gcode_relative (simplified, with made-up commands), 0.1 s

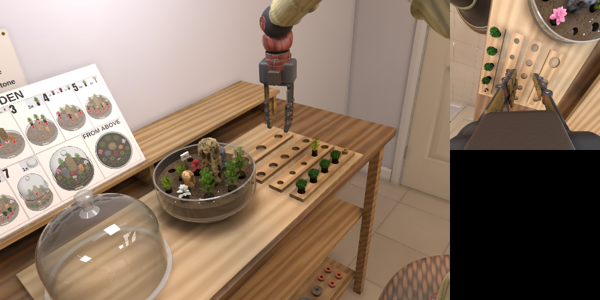R 488 -489 166, 0 1 -100, 100 2 0, 38. Camera 223 422 644, 38 -77 -51, -92 -39 -9

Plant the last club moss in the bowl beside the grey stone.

G91 G1 X-17.9 Y-16.0 Z-8.1 A0.0 B0.0 C2.2 S38.0
